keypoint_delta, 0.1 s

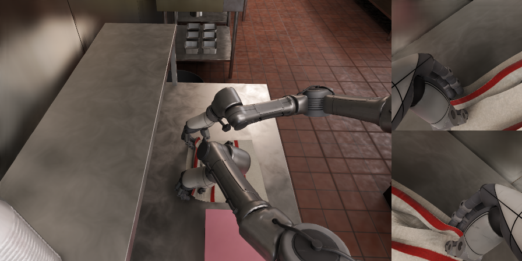R 0 770 692, 1 100 0, -100 1 4, 22, tips 15 29 134, 25 64 135, 6 70 135, -11 64 132. L -7 769 488, 1 100 9, 100 -1 -4, 28, tips 15 -31 134, 25 -73 135, 7 -76 135, -11 -71 131. Camera 787, 0 71 71, 100 0 0

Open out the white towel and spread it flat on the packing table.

R498486501493501500502500499t500501500i500500500m500500501r500498500 L498486501493500500502500500t500500500i500500500m500500500r500500500
